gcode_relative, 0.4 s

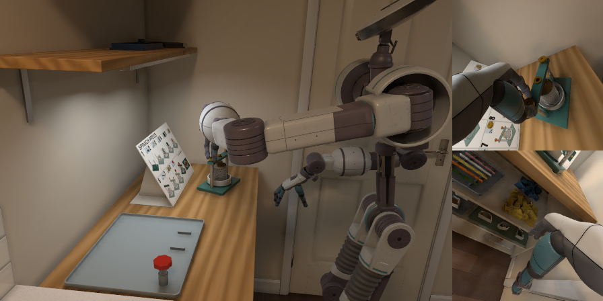R 232 -385 752, -9 -6 -99, 99 -14 -9, 119, tips 21 -14 152, 30 130 154, 6 130 155. L 627 -235 1037, 1 0 -100, -30 95 0, 20, tips 28 -37 153, 31 -80 154, 5 -75 153. Base. Camera 454 1233 1555, 7 -95 -31, -100 -8 3

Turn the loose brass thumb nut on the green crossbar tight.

T2 G91 G1 X-0.1 Y7.4 Z32.0 A-0.2 B0.2 C4.5 S36.2
T2 M100 (thumb) -3.0 9.7 0.0
T2 M100 (index) -0.4 -9.4 0.4
T2 M100 (middle) -0.3 -11.8 0.7
